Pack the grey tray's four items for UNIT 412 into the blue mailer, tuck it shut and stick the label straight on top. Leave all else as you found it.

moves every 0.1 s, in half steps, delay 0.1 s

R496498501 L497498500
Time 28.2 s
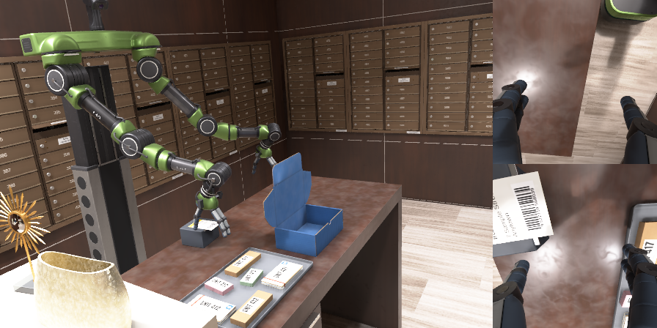C515 R447657603500600500584500446126t500425646i512574647m488574647e386571623 L508656771500600500416500554126t500575645i512426647m488426647e439581750

R496500495498494494500 L496490495500506497500
R495504486496486485500 L495480486500518493500
R488504474491470472500 L491460472497536487500
R475498464486454458500 L484438457497552480500
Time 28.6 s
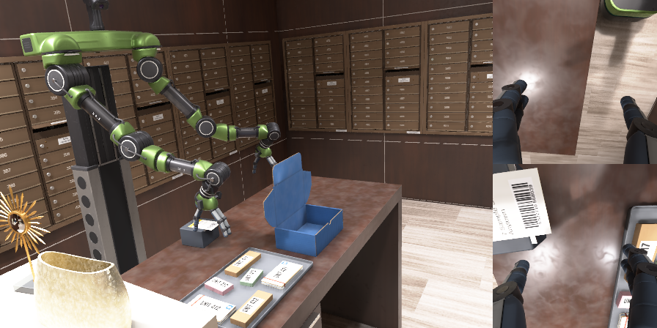C515 R447657602505600499587496451126t500425646i512574647m488574647e384573624 L508655770502600500419502558126t500575645i512426647m488426647e437582749

R457480460482440451500 L477418444496564475500
R440460461482434451500 L468402439498570474500
R428438465483434455500 L463394435499570476500
R421422472482434461500 L462392434499568478500
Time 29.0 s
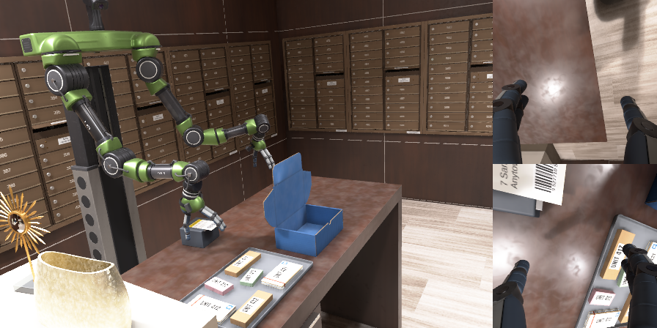C515 R441653595533594496593467484126t500425646i512574647m488574647e363589629 L504641761515599495446513583126t500575645i512426647m488426647e421592744

R416412479483438465500 L461394436499566478500
R412406484483442468500 L463398438500562480500
R410402488484446469500 L461400442500560480500
R410400491484448472500 L461402442499556483500
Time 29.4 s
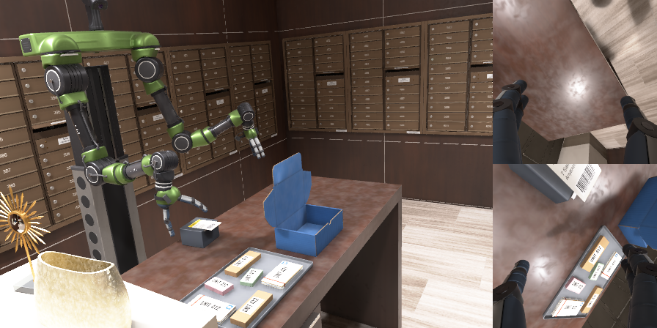C515 R425636591554584504581447524126t500425646i512574647m488574647e338599638 L498621749524596486488517598126t500575645i512426647m488426647e406597741

R411400492485450474500 L459404446499554483500
R412400494485452477500 L460406448499552483500
R412400497485452477500 L461408449499550483500
R413400498483454475500 L461410449499550483500
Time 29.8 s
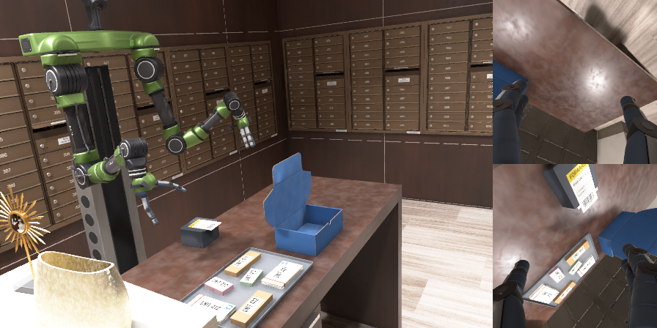C515 R411619590563576514562440550126t500425646i512574647m488574647e327600644 L491605739528593478521517596126t500575645i512426647m488426647e400599740

R414402500482454476500 L461412449501550482500
R416404502480456477500 L461414452501548482500
R424416503483462481500 L464424457501542484500
R440434503486472485500 L471440469500532487500
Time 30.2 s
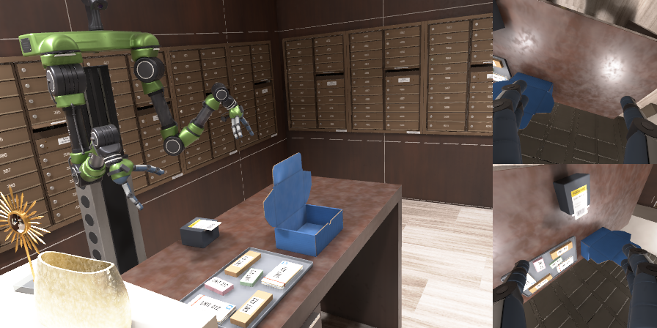C515 R398604591568570522540439568126t500425646i512574647m488574647e323601647 L486592732531591471545513588126t500575645i512426647m488426647e399599739

R461458505490482490500 L481462479500522493500
R480478503494490495500 L490480490499512496500
hold
hold
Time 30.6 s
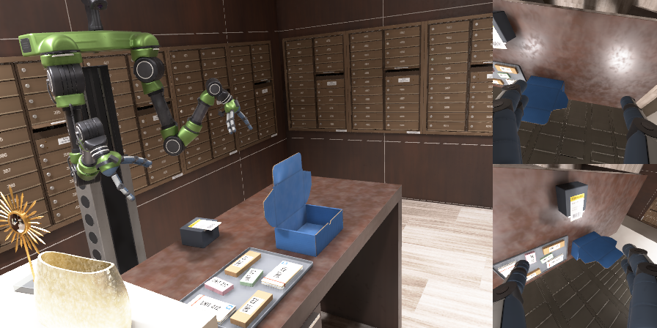C515 R392597591569568526529441576126t500425646i512574647m488574647e321601649 L483585728531589467557510582126t500575645i512426647m488426647e399599739

hold
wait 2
L496498501
R497498502 L494498502
hold
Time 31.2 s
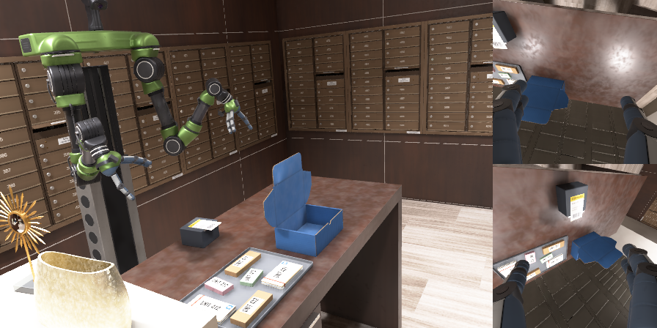C515 R392597591569568526529441576126t500425646i512574647m488574647e321601649 L483585728531589467557511582126t500575645i512426647m488426647e399599739

L497498502
hold
hold
B500501500
R497500500 B499505500
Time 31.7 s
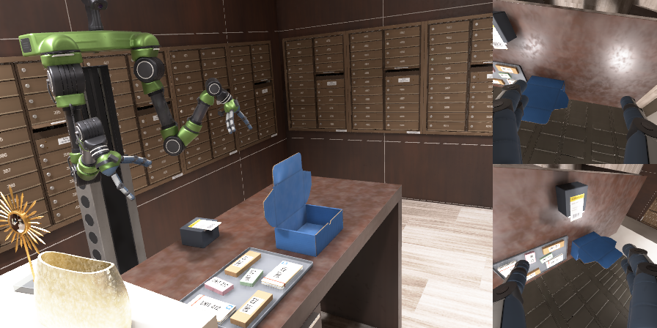C515 R392597591569568526529441576126t500425646i512574647m488574647e321601649 L482585728531589467557511582126t500575645i512426647m488426647e399599739

B499510500
R498498504 B498516499
B498522499
B497528499
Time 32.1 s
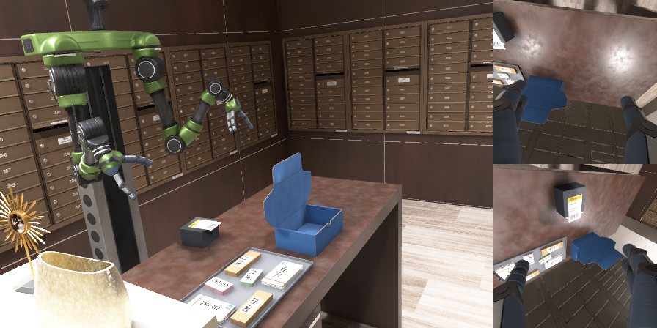C515 R393597596569567526529441575126t500425646i512574647m488574647e324601654 L485585732531589467557510581126t500575645i512426647m488426647e402599744

B497533500
B496537499
B495542499
B495546499
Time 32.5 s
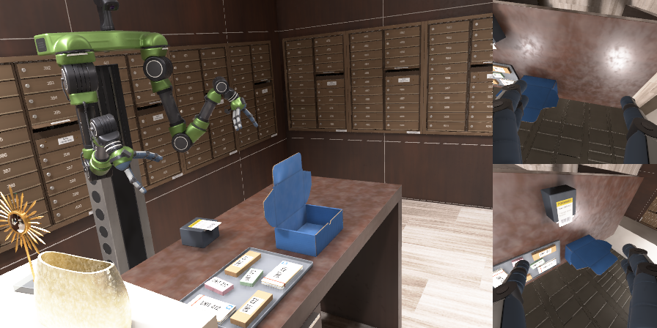C515 R400597610569568526529441575126t500425646i512574647m488574647e331601668 L492585746531589467557510581126t500575645i512426647m488426647e409599758

B494550499
B494554499
B494559499
B494562499
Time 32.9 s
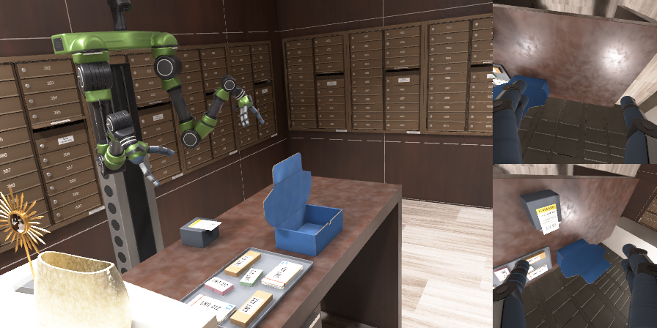C515 R408597627569568526529441575126t500425646i512574647m488574647e338601683 L500585763531589467557510581126t500575645i512426647m488426647e416599772

B493564498
B493567498
B493569498
B492571498
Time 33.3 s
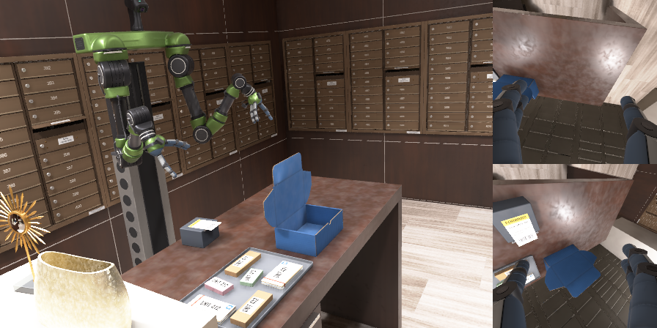C515 R422597655569568525530441575126t500425646i512574647m488574647e353601713 L515585790531589467558510581126t500575645i512426647m488426647e432599803

B492571498
B492572499
B492573499
B492573498
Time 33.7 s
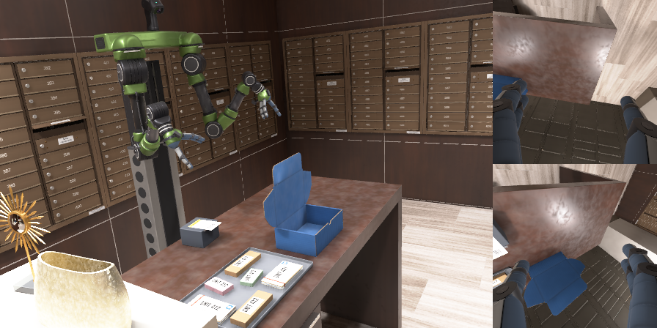C515 R435597682569568525530441575126t500425646i512574647m488574647e366601740 L528585817530589466558511581126t500575645i512426647m488426647e445599829

B492572498
B492571498
B492570498
B493568498
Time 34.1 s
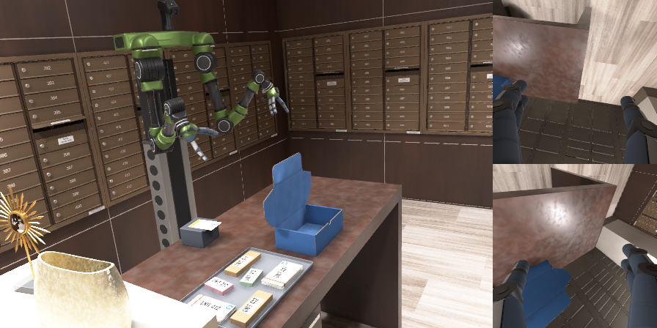C515 R447597705569568524531441575126t500425646i512574647m488574647e376601761 L541585840530589466559511580126t500575645i512426647m488426647e456599849

B493566499
B493564499
B494561499
B494557498
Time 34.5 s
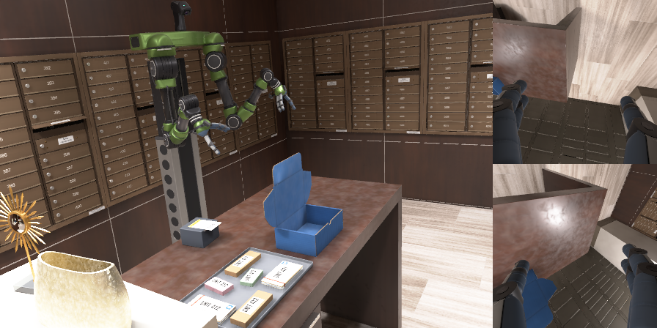C515 R459597729570568524531442575126t500425646i512574647m488574647e389601786 L554585864530589466559511580126t500575645i512426647m488426647e469599874

B494553499
B494549499
B495544499
B496539499
